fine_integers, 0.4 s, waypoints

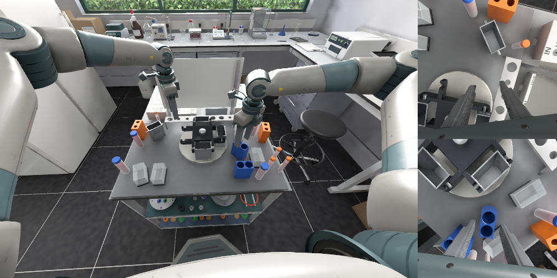R 517 -214 133, 0 0 -100, 56 -83 0, 56. L 711 82 166, 0 0 -100, 96 28 0, 55. Base. Camera 135 -12 600, 66 -9 -75, -14 -99 0
51657,-21424,13311,-30027,-9119,-49,5551,71120,8192,16627,18869,25067,17,5550,0,0,0

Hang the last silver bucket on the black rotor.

51637,-21355,13345,-30036,-9125,-46,5551,71033,20070,13292,15260,27486,52,5550,6,3,2
